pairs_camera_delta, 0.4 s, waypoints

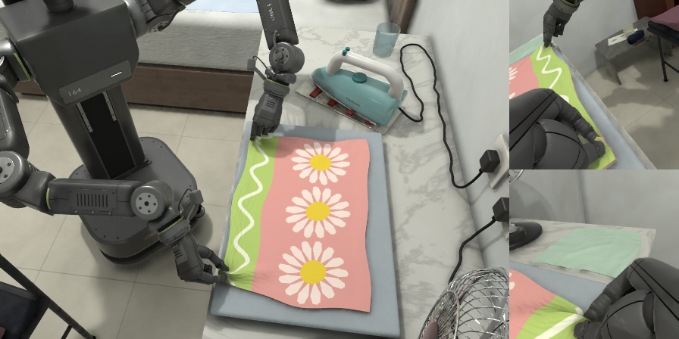R -63 207 800, 71 44 55, -2 79 -61, 0, tips 15 32 104, 14 45 104, 5 38 53, -9 36 47, -18 35 42. L -1 -95 1030, -25 55 80, 21 -77 60, 0, tips 14 -45 101, 12 -57 105, 5 -38 53, -8 -35 47, -18 -35 43. Camera 1555, 0 -61 -79

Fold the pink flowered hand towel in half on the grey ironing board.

R: position x=-66 y=-17 z=+6 rotation rx=+0.0 ry=+0.0 rz=+0.1 grip=+1 thumb thumb_x=+3 thumb_y=+36 thumb_z=-22 index index_x=+7 index_y=-30 index_z=-21 middle middle_x=+0 middle_y=+0 middle_z=+0 ring ring_x=+0 ring_y=+0 ring_z=+0 little little_x=+0 little_y=+0 little_z=+0 | L: position x=-67 y=-18 z=+8 rotation rx=+0.3 ry=+0.0 rz=+0.2 thumb thumb_x=+4 thumb_y=-25 thumb_z=-18 index index_x=+7 index_y=+35 index_z=-18 middle middle_x=+0 middle_y=+1 middle_z=+1 ring ring_x=-1 ring_y=-1 ring_z=-1 little little_x=+1 little_y=+1 little_z=+1
